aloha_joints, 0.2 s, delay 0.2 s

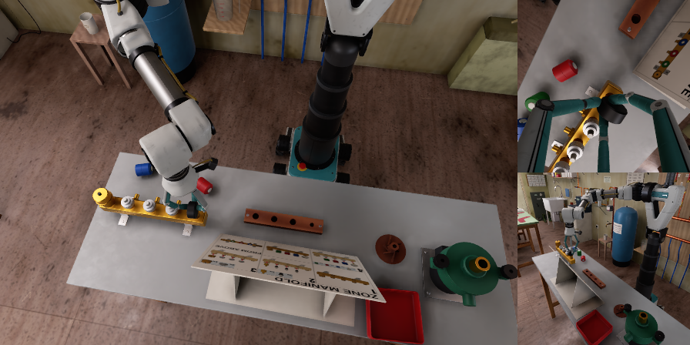R joints 79 61 -95 106 80 -77 42, 545 -351 120, 0 0 -100, 100 7 0, 14, tips 0 -10 197, 13 7 199, -14 8 199. Torso joints 471. Base. Camera 825 -108 947, -44 -9 -89, -18 98 -2
[1.387, 1.067, -1.666, 1.843, 1.402, -1.350, 0.731, 0.08, 0.000, -0.010, 0.197, 0.013, 0.007, 0.199, -0.014, 0.008, 0.199, 0.471, 0.000, 0.000, 0.000]

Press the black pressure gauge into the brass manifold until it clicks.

[1.378, 1.061, -1.659, 1.842, 1.402, -1.350, 1.092, 0.20, 0.000, 0.013, 0.187, -0.029, -0.011, 0.178, 0.026, -0.011, 0.179, 0.472, 0.000, 0.000, 0.000]
